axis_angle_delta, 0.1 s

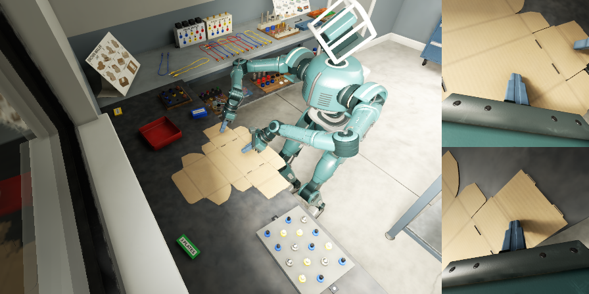R 542 -207 918, 47 4 -88, -37 -90 -24, 0. L 527 -17 919, 57 -40 -72, -58 -81 -1, 0. Base. Camera 1010 684 1831, -31 -62 -72, -86 51 -6

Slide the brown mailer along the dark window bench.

right position: -3.8 -0.2 -1.1; rotation: -0.06 0.55 -0.83 3.8; gripper: 0.0
left position: -2.8 0.2 -0.6; rotation: 0.19 0.46 -0.87 4.3; gripper: 4.0
base: 0.0 0.0 0.0
